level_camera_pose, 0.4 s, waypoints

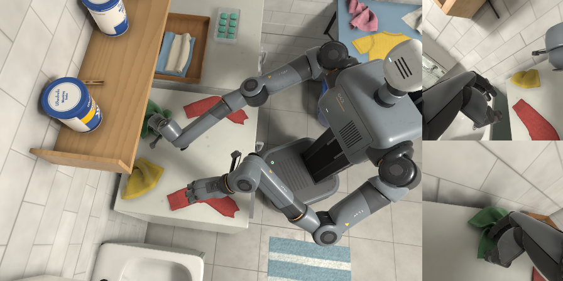R -242 1220 479, -1 100 0, -64 0 77, 28, tips 17 25 123, 26 69 125, 6 69 125, -15 69 121. L -40 1001 170, -21 98 -4, 96 22 17, 32, tips 17 -23 123, 26 -71 124, 6 -71 124, -15 -72 121. Base. Camera 2095, 0 94 33, 100 0 0
R439805370499600500436500577028t500500500i500500500m500500500r500500500 L490750292479598496596522517032t500500500i500500500m500500500r500500500 B500500500

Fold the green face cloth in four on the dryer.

R439806370500600499436501577013t502514496i499492498m500496499r500495500 L489750292479598496596522517032
